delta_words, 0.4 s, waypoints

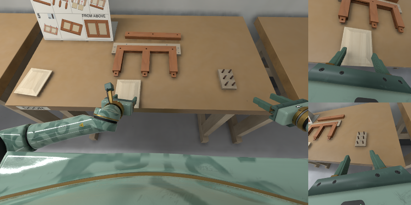R 406 462 259, -19 58 79, 97 0 23, 60. L -126 557 315, 10 67 74, 99 0 -14, 76. Base. Camera 1469, 0 88 47, 100 0 0

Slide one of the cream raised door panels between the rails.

R right 0 L left 3 down 12 near 47 tipaway 11 ccw 6 tipright 1 B500500500
